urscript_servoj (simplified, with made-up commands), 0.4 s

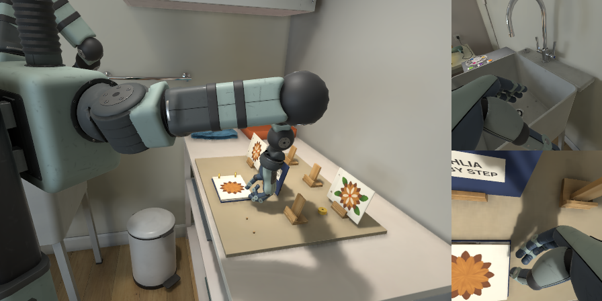R joints 116 64 48 104 65 -19 41, 414 -303 53, -3 77 -64, -8 -64 -76, 13, tips 12 26 104, 20 52 105, 5 52 105, -8 34 55. L joints 166 12 16 144 71 -14 124, 349 396 264, 53 35 -77, 55 -83 0, 81, tips 13 10 103, 18 -89 104, 3 -89 105, -11 -90 102. Torso joints 705. Base. Camera -233 -599 472, 79 48 -38, 53 -85 4
right: servoj([2.0288, 1.1123, 0.8429, 1.8167, 1.1342, -0.3390, 0.7135])
right: rq_move(213)
right: set_thumb([0.012, 0.026, 0.104])
right: set_index([0.020, 0.052, 0.105])
right: set_middle([0.005, 0.052, 0.105])
right: set_ring([-0.008, 0.034, 0.055])
left: servoj([2.8995, 0.2061, 0.2706, 2.5104, 1.2345, -0.2466, 2.1574])
left: rq_move(0)
left: set_thumb([0.013, 0.010, 0.103])
left: set_index([0.018, -0.089, 0.104])
left: set_middle([0.003, -0.089, 0.105])
left: set_ring([-0.011, -0.090, 0.102])
set_torso([0.705])
set_base([0.000, 0.000, 0.0000])

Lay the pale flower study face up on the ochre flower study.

right: servoj([2.0428, 1.1135, 0.8444, 1.8192, 1.1473, -0.3474, 0.7146])
right: set_thumb([0.013, 0.026, 0.104])
right: set_index([0.020, 0.052, 0.106])
right: set_middle([0.005, 0.052, 0.106])
set_base([0.000, 0.000, -0.0001])
